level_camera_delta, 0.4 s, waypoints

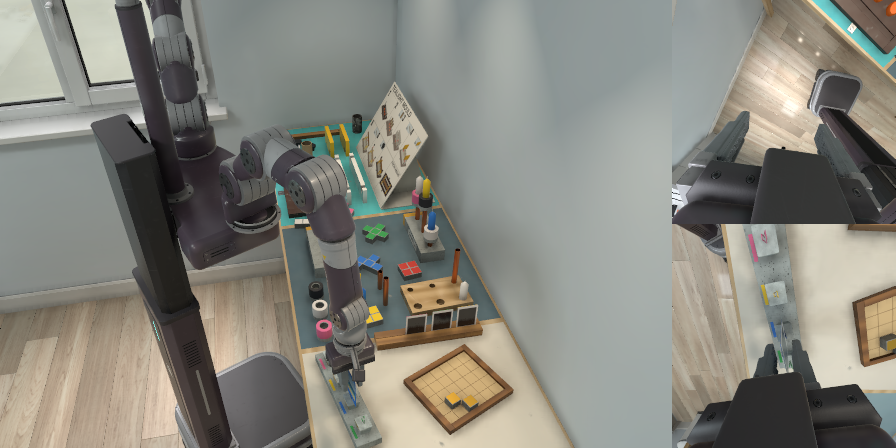R -7 1065 804, -1 100 1, 93 0 36, 24. L -515 845 1748, 0 100 0, 54 0 -84, 94. Base. Camera 1978, -2 61 79, 100 4 0

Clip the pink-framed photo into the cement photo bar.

R504456504500508500500 L500500500 B500500500
